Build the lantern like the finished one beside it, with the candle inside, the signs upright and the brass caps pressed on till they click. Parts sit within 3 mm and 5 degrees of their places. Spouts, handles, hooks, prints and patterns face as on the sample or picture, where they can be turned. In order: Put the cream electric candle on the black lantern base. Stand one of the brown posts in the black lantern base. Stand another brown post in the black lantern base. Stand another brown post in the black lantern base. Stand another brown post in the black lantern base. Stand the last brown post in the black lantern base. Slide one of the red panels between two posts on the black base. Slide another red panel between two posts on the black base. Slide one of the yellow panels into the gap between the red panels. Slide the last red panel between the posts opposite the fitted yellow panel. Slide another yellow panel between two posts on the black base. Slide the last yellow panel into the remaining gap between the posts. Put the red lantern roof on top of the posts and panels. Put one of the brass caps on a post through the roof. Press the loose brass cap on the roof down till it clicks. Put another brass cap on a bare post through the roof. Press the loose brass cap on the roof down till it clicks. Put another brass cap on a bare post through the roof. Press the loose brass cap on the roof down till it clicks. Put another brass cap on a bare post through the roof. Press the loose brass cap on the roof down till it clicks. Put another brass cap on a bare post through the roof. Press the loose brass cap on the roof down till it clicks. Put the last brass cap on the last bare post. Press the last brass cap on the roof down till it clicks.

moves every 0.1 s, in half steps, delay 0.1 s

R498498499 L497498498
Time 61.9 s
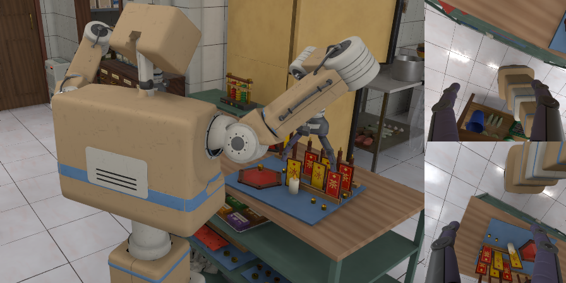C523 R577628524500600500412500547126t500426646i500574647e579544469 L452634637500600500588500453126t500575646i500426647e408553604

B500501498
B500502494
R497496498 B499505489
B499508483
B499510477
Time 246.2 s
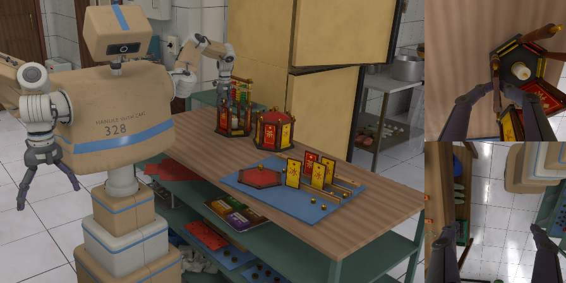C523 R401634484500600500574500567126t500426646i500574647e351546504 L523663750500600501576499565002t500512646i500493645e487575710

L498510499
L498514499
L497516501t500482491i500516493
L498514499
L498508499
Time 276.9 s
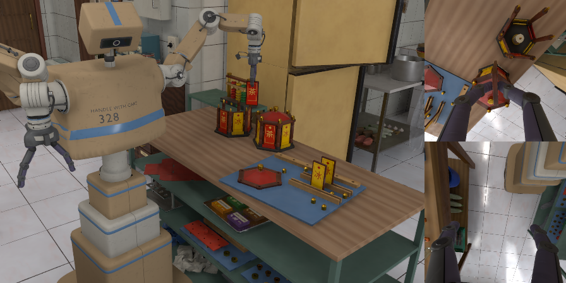C523 R389634514500600500574500567126t500426646i500574647e339546533 L554623732500600499521501598002t500510645i500491646e502550712

L458496607503472499500
L458496602503472499500
L457498604502472501500
L460508596502476501500
L465520585503478499500
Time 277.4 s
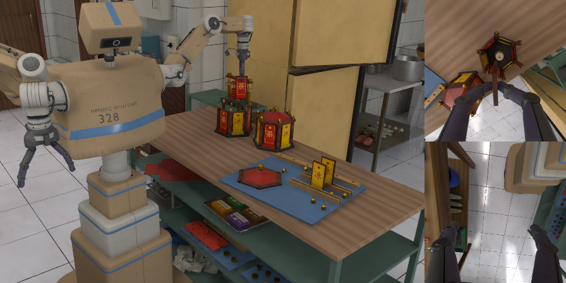C523 R389634514500600500574500567126t500426646i500574647e339546533 L543623760500600499494501600002t500510645i500491646e503555716

L473538566503482499500
L478554550502486501500
L486576532500492500500
L492590516503496499500
L496596507503498499500
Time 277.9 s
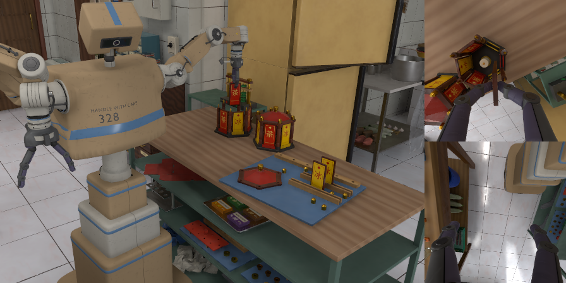C523 R389634514500600500574500567126t500426646i500574647e339546533 L538639774500600499482501598002t500510645i500491646e504568725

L497596501
L498574499
L498544499
L498520499
hold
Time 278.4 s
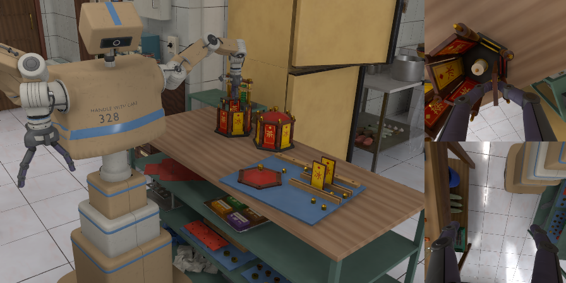C523 R389634514500600500574500567126t500426646i500574647e339546533 L538659774500600499481501598002t500510645i500491646e501578732

hold
L497496501
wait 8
L496496502
hold
hold
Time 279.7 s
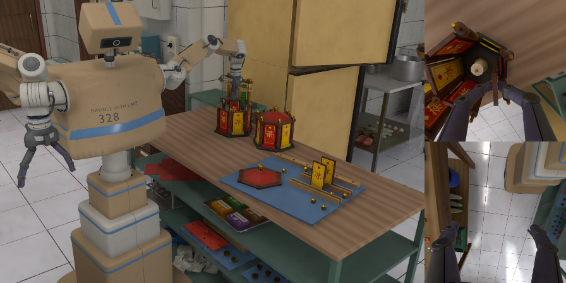C523 R389634514500600500574500567126t500426646i500574647e339546533 L538659775500600500481500598002t500510645i500491646e501578732

hold
L493498503
L491498511497500501500
L485500519496502499500
L482502524496502499500
L484500521
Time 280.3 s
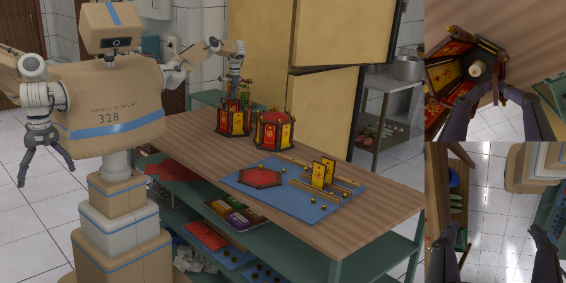C523 R389634514500600500574500567126t500426646i500574647e339546533 L536660777500600498482502598002t500510645i500491646e502580732

L488498514
L493498507500500500500
L496500502
hold
L497500501
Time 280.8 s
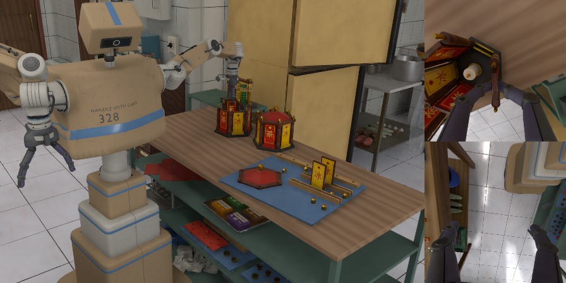C523 R389634514500600500574500567126t500426646i500574647e339546533 L534660780500600497482503598002t500510645i500491646e503583732

L497502501
L497502501
L498502499
L497504498
L497508498
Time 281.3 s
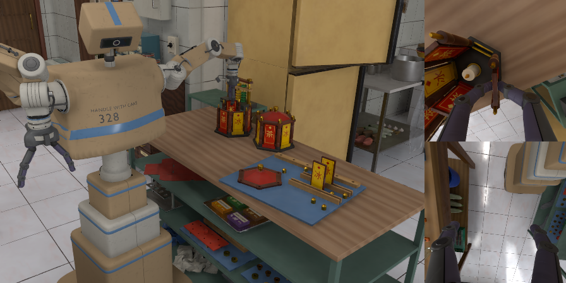C523 R389634514500600500574500567126t500426646i500574647e339546533 L534662780500600497482503598002t500510645i500491646e503583733

L497510501
L497512501
L497512501
L498506499
hold
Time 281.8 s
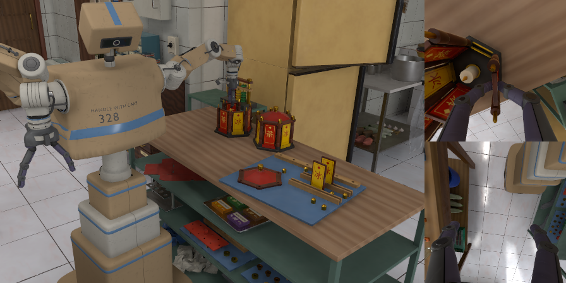C523 R389634514500600500574500567126t500426646i500574647e339546533 L534665780500600497482503598002t500510645i500491646e502585733

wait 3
Lt500490496i500516493
Lt500497499i500505498
Lt500501500i500499500
Lt500503500i500497500
Lt500505500i500495500
Lt500508500i500492500
hold
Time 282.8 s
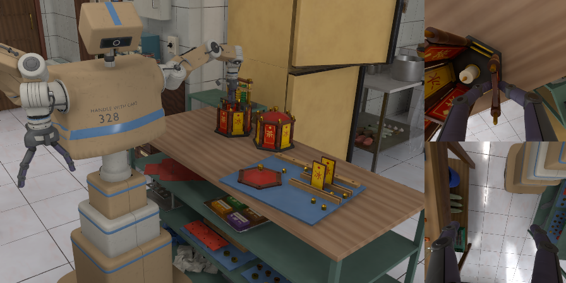C523 R389634514500600500574500567126t500426646i500574647e339546533 L534666780500600497482503598010t500514645i500487646e502585733

Lt500503501
hold
hold
hold
hold
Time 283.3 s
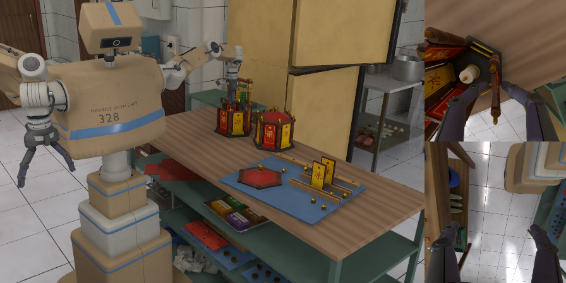C523 R389634514500600500574500567126t500426646i500574647e339546533 L534666780500600497482503598020t500519646i500481646e502585733

L497494501
L497480501
L497460501
L496430499
L497406498
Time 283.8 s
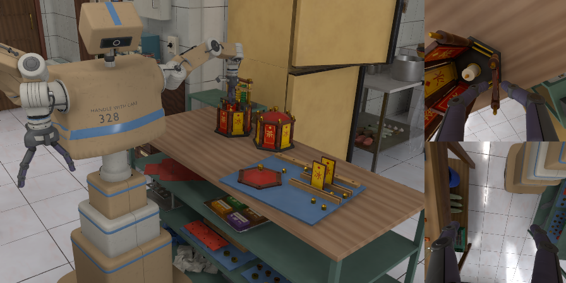C523 R389634514500600500574500567126t500426646i500574647e339546533 L534660780500600497482503598020t500519646i500481646e503583733

L497396498
L496398499
L497420501
L497448501
L497474501
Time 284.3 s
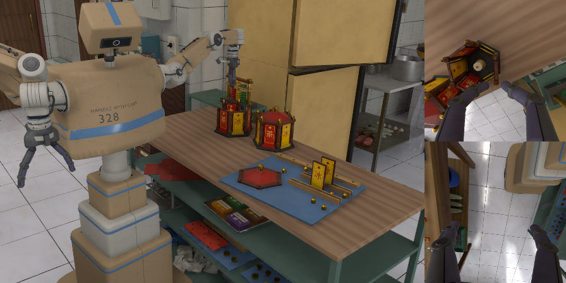C523 R389635514500600500574500567126t500426646i500574647e339546533 L534636780500600497482503598020t500518646i500481646e505573727

L496492499
L496496499498500499500
hold
hold
hold
